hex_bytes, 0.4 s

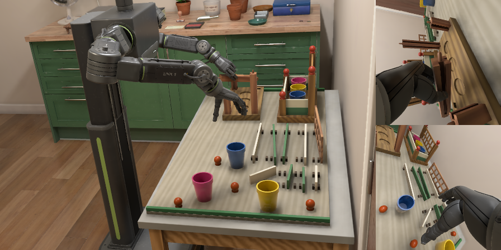R 69 647 1424, 0 100 0, 91 0 42, 81, tips 13 -10 103, 18 89 104, 3 90 105, -11 90 102, -24 88 86. L 141 780 2153, 61 77 19, -31 1 95, 20, tips 14 -23 105, 18 -55 107, 3 -55 108, -8 -34 56, -18 -33 50. Base. Camera 910, -4 43 90, 99 10 0

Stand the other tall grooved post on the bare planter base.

8008008008008008000008008008008008008008008008008008008008008008006AB6D16E86FFAC35DEEE0800800800800800800800800800800800800800800800800800800
